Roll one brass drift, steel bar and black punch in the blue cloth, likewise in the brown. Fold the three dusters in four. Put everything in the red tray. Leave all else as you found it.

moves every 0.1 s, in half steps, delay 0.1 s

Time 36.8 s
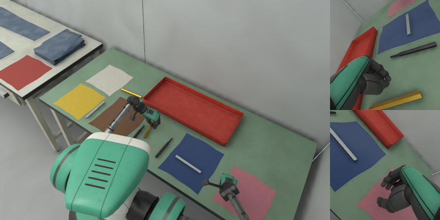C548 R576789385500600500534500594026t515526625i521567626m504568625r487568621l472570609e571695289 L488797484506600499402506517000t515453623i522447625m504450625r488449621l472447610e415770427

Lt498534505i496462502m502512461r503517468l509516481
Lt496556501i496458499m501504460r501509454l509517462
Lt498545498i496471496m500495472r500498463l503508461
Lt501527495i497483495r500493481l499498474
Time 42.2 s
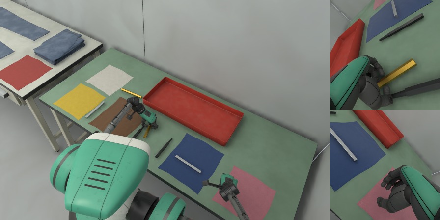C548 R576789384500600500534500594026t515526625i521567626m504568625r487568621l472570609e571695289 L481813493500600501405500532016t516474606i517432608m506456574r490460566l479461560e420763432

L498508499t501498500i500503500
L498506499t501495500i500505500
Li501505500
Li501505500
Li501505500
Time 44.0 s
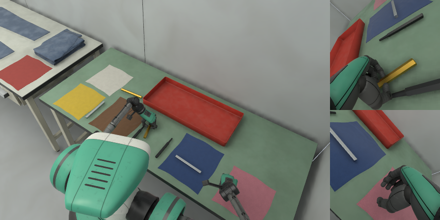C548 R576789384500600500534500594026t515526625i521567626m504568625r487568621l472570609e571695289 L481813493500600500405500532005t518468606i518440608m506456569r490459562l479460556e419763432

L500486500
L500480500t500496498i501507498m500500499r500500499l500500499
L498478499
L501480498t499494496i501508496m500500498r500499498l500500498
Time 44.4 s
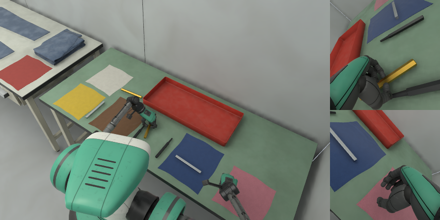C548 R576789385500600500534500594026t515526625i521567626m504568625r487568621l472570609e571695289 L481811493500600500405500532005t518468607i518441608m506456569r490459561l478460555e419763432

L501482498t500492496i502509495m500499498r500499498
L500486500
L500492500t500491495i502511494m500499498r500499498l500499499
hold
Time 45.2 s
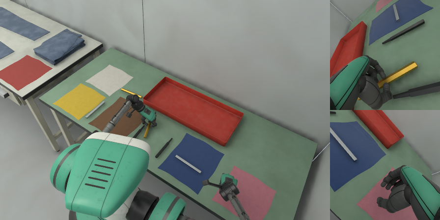C548 R576789385500600500534500594026t515526625i521567626m504568625r487568621l472570609e571695289 L481807493500600500405500532005t518468607i518441609m506455564r490457557l478459552e418763433

L504488495500498500500i503512493r500500499
L504486493
L508484490500496500500
L508484488500494500500
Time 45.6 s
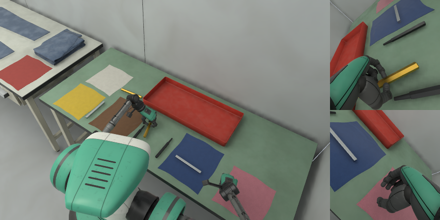C548 R576789385500600500534500594026t515526625i521567626m504568625r487568621l472570609e571695289 L482806493500600500405500531005t518468607i521441610m506455563r490457556l478459551e418764432

L514486484500490500500
L518488479499486497500
L522490472499482496500
L524492468499478496500
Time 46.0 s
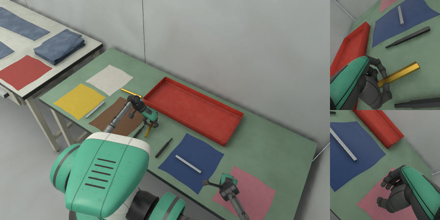C548 R576789385500600500534500594026t515526625i521567626m504568625r487568621l472570609e571695289 L485804489501600500403501524004t518468607i521441610m506455563r490457556l478459551e417766430

L527492463499478496500
L533494458499478496500
L536494455499478496500
L537494453499476496500
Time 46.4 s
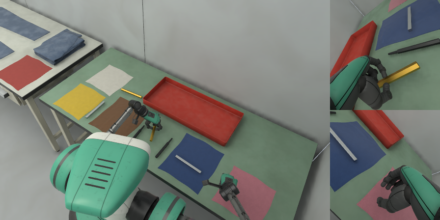C548 R576789385500600500534500594026t515526625i521567626m504568625r487568621l472570609e571695289 L490802482504600500401504509004t518468607i521442610m506455563r490457556l478459551e415773424

L539494452499478496500
L541496448499478496500
L541496448499478496500
L541496446499478496500
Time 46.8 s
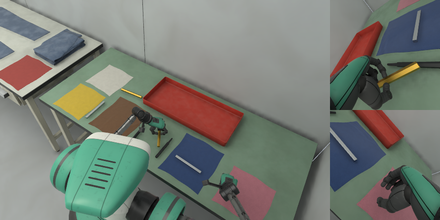C548 R576789385500600500534500594026t515526625i521567626m504568625r487568621l472570609e571695289 L499802473507600501400507493004t518468607i521442610m506455563r490457556l478459551e415779417

L541496448499478496500
L541496448499476496500e505518468
L538498450501474496500e496514473
L536498449504472495500e499514472
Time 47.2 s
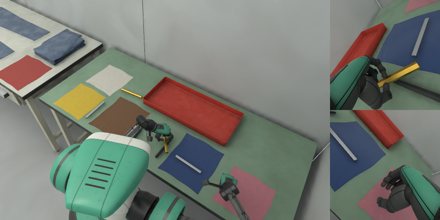C548 R576789385500600500534500594026t515526625i521567626m504568625r487568621l472570609e571695289 L507802462509600502403510477004t518468607i521442610m506455563r490457556l478459551e416783410

L536500449504470495500e498512476
L539498448502470494500e496508486
L539500448502468494500e496504494
L538500445504468493500e501502496
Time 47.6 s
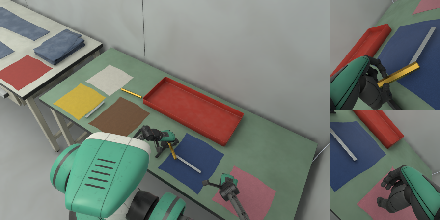C548 R576789385500600500534500594026t515526625i521567626m504568625r487568621l472570609e571695289 L515802452512599507410514458004t518468607i521442610m506455563r490457556l478459551e416785405

L538502445504468493500e510500497
L540502444504468495500t502489494i499511493e519498500
L540502444502468494500e529496501
L540502444502468494500e536496500
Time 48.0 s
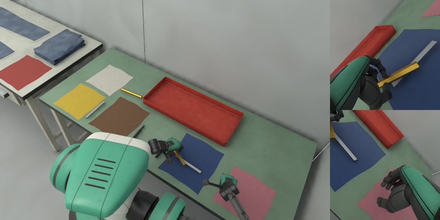C548 R576789385500600500534500594026t515526625i521567626m504568625r487568621l472570609e571695289 L523803441514598513422519440004t518468607i521442609m506455563r490457556l478459551e417786405

L536502449502470494500e541502486
L532502454504474495500e543506472
L526502460503478497500
L522502465501482496500
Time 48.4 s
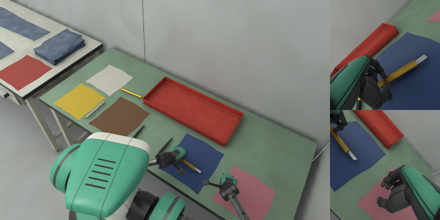C548 R576789385500600500534500594026t515526625i521567626m504568625r487568621l472570609e571695289 L530804431515597519437524426005t518468607i519442609m506455563r490457556l478459551e425786402

L517500474501486498500
L513500481501490498500
L506498489
hold
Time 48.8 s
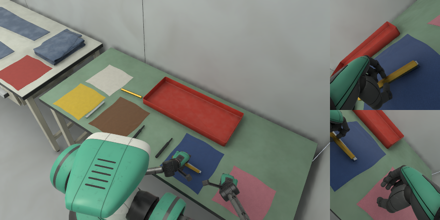C548 R576789385500600500534500594026t515526625i521567626m504568625r487568621l472570609e571695289 L534804425514597521446526420005t518468607i519442609m506455563r490457556l478459551e431786397

hold
L500496500
hold
L500496500501502498500
L500498500499504497500
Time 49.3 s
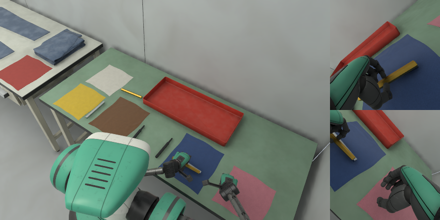C548 R576789385500600500534500594026t515526625i521567626m504568625r487568621l472570609e571695289 L534804425514597521447526419005t518468607i519442609m506455563r490457556l478459551e431786396

L500500500497506497500
L501500503496508494500
L501502503496510494500
L501502503496510494500
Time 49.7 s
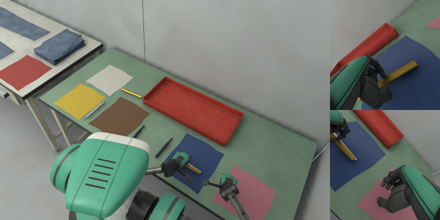C548 R576789385500600500534500594026t515526625i521567626m504568625r487568621l472570609e571695289 L535805425518597519444526421005t518468607i519442609m506455563r490457556l478459551e430787397

L501504503496510494500
L501504504496510492500
L501508504496510492500
L501508504496510494500
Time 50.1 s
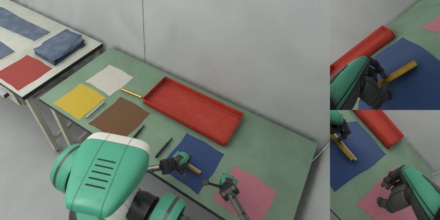C548 R576789385500600500534500594026t515526625i521567626m504568625r487568621l472570609e571695289 L536806426523596515440526425005t518468607i519442609m506455563r490457556l478459551e426787398

L501512504497506497500
L501512503
Lt500489494
L500500500
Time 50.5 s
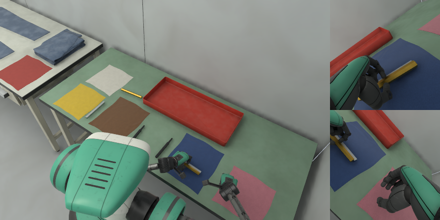C548 R576789385500600500534500594026t515526625i521567626m504568625r487568621l472570609e571695289 L536809426526596512437526427005t518468607i519442609m506455563r490457556l478459551e424787399

hold
hold
hold
L500500500t500492495i501508495
Lt500497499i500503499
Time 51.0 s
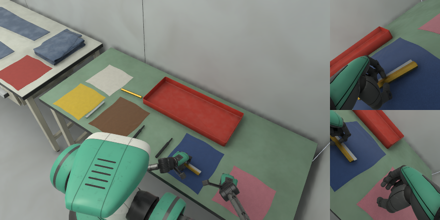C548 R576789385500600500534500594026t515526625i521567626m504568625r487568621l472570609e571695289 L536809426526596512437526427005t518468607i519441609m506455563r490457556l478459551e424787399

Lt500501500i500499500
Lt500502500
Lt500502500i500498500
Lt500504499i499494499m500501503r500501502l500500501
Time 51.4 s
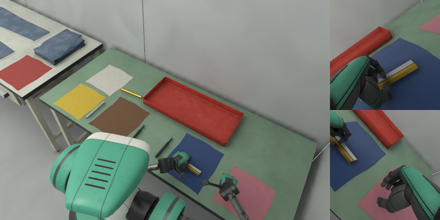C548 R576789385500600500534500594026t515526625i521567626m504568625r487568621l472570609e571695289 L536809426526596512437526427007t518469608i518441609m506455563r490457556l478459551e424787399

Lt500506499i499491499m500500506r500502504l501501504
Lt499503499i499494499m500501507r500501503l500501503
Lm500500506r500501506l501502505
Lt500499500i500500499m500500505l500500503
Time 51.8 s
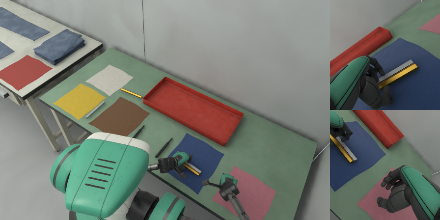C548 R576789385500600500534500594026t515526625i521567626m504568625r487568621l472570609e571695289 L536809426526596512437526427015t517474607i517432608m506456570r490459560l478460554e424787399

Lm500500503r500501505l500500503
L501502498r500500502l500500502
Lr500500502
Lr500500501l501500501
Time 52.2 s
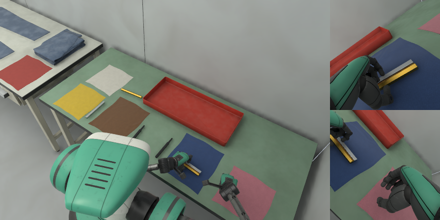C548 R576789385500600500534500594026t515526625i521567626m504568625r487568621l472570609e571695289 L536809426526596512437526427014t517474607i517433608m506457574r490460565l478460558e424787399

Ll501500501
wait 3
L498494499500502500500
L498488499
L497482501499504502500
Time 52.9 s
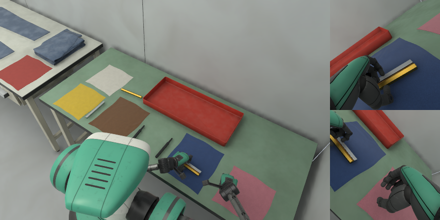C548 R576789385500600500534500594026t515526625i521567626m504568625r487568621l472570609e571695289 L536809426526596511436526427014t517474607i517433608m506457574r490460566l479460559e424787399

L498478499499504504500
L497476501498504506500
L497476501498508506500
L493480508498520506500
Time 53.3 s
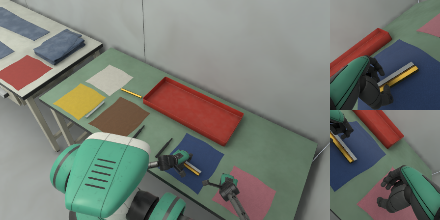C548 R576789385500600500534500594026t515526625i521567626m504568625r487568621l472570609e571695289 L536805426524597510434523429014t517474607i517433608m506457574r490460566l479460559e425786400

L487486513500530506500e478484545
L478490520501536509500
L471490522501538509500
L465490528499540508500
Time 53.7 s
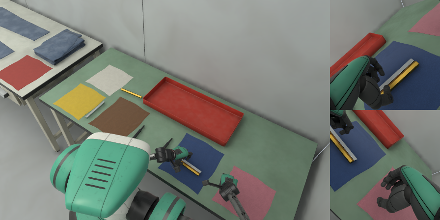C548 R576789385500600500534500594026t515526625i521567626m504568625r487568621l472570609e571695289 L532802429520598506419519444014t517474607i517433608m506457574r490460566l479460559e422783408

L462492531499540508500
L461492535499538508500
L459494535499538508500
L461496535500538506500
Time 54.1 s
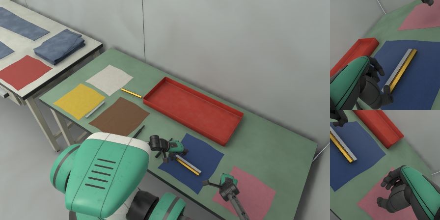C548 R576789385500600500534500594026t515526625i521567626m504568625r487568621l472570609e571695289 L525800435515599501406514468014t517474607i517433608m506457574r490460566l479460559e414778418

L461498535500538506500
L466498531499538508500
L470498528500538506500
L473500525503536505500
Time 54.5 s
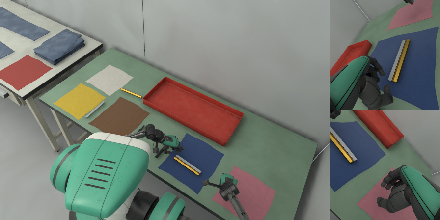C548 R576789385500600500534500594026t515526625i521567626m504568625r487568621l472570609e571695289 L517800442509600498401509494014t517474607i517433607m506457574r490460566l479460559e408771426

L473504525503536505500
L475506523503536505500
L477508524503536503500
L478512522503534503500
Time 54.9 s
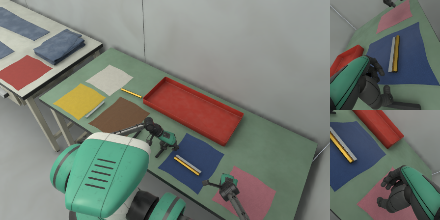C548 R576789385500600500534500594026t515526625i521567626m504568625r487568621l472570609e571695289 L511801447505600498402506520014t517474607i517433607m506457574r490460566l479460559e407767430

L478514522503534503500
L478516520503534503500
L481516519503532503500
L484514516503528505500
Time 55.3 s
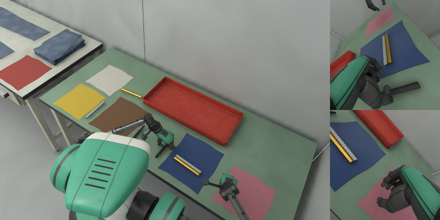C548 R576789385500600500534500594026t515526625i521567626m504568625r487568621l472570609e571695289 L507804452503600499409503542014t517474607i517433607m506457574r490460566l479460559e409765432

L487512513503522505500
L490508509503516503500
L494508506502512501500
L497504503
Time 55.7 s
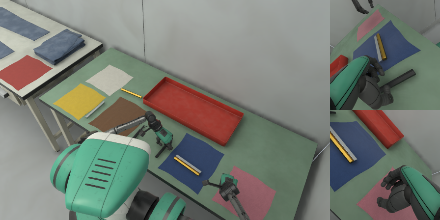C548 R576789385500600500534500594026t515526625i521567626m504568625r487568621l472570609e571695289 L504806454500600500417500555014t517474607i517433607m506457574r490460566l479460559e412763433

hold
hold
L498502499
L498506499
L498510499
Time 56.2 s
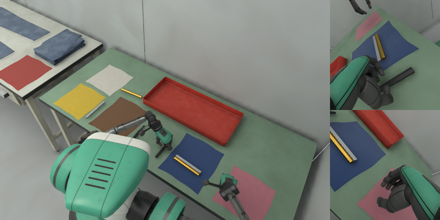C548 R576789385500600500534500594026t515526625i521567626m504568625r487568621l472570609e571695289 L504807454500600500418500557014t517474607i517433607m506457574r490460566l479460559e412763433

L500514500500502500500
L500514500
L498514499
L498514499
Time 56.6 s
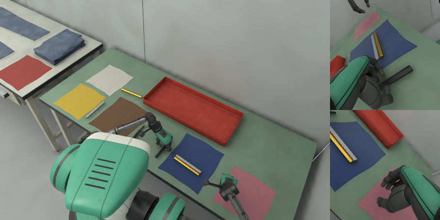C548 R576789385500600500534500594026t515526625i521567626m504568625r487568621l472570609e571695289 L504810454500600500418500557014t517474607i517433607m506457574r490460566l479460559e413764433

L498514499
L498512499
L497508501
L499504502
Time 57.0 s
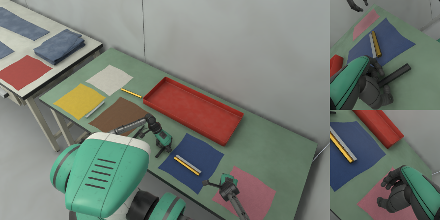C548 R576789385500600500534500594026t515526625i521567626m504568625r487568621l472570609e571695289 L503813454500600500418500557014t517474607i517433607m506457574r490460566l479460559e412765432

L500502500
hold
hold
Lt500497500i500503500
Lt500495500i500505500
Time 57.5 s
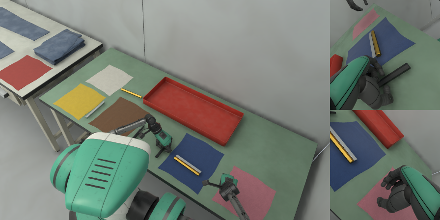C548 R576789385500600500534500594026t515526625i521567626m504568625r487568621l472570609e571695289 L503813454500600500418500557014t517474607i517433608m506457574r490460566l479460559e412765432

hold
Li500505500
Lt500498500i500505500
Li501505500
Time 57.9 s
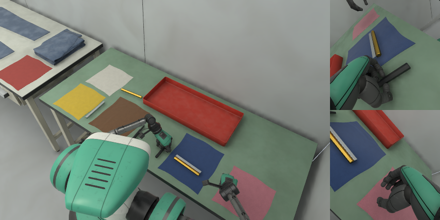C548 R576789385500600500534500594026t515526625i521567626m504568625r487568621l472570609e571695289 L503813454500600500418500557007t517469607i518438608m506457574r490460566l479460559e412765432

Li500500499
Lt501499498i501503498r500500499
Lt501495497i501506497m500500497r500500497l500500498
Lt501494497i501507497
Lt500497499i500503499m500500497r500500497l501500497
